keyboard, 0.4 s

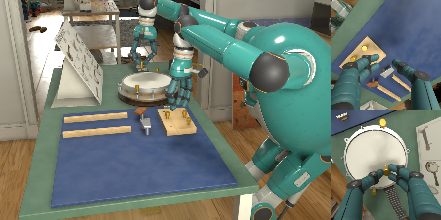R -92 421 1432, -11 99 -6, -99 -11 10, 8, tips 0 -13 145, 12 13 147, -12 12 146. L 37 442 1041, -10 99 -3, -55 -9 -83, 28, tips 0 23 146, 12 -22 147, -12 -22 147. Base. Camera 568, 0 41 91, 100 0 0

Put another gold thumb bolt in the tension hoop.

R> a44 f13 w69 i3 q11 l5 x8 thumb 0 1 0 L> d33 f21 w39 i1 q4 l5
